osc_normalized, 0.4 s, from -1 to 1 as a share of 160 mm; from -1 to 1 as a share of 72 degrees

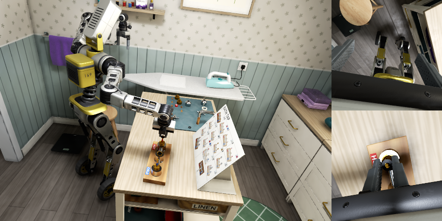R 32 -650 127, 29 20 -93, 56 -83 0, 19. L 378 143 358, 0 0 -100, 0 -100 0, 110. Base. Camera -678 -1207 852, 66 52 -53, 67 -73 11

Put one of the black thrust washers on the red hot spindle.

[-0.003, 0.003, -0.177, 0.000, 0.000, 0.000, 0.72, 0.000, 0.000, 0.000, 0.000, 0.000, 0.000, -1.00, 0.000, 0.000, 0.000]
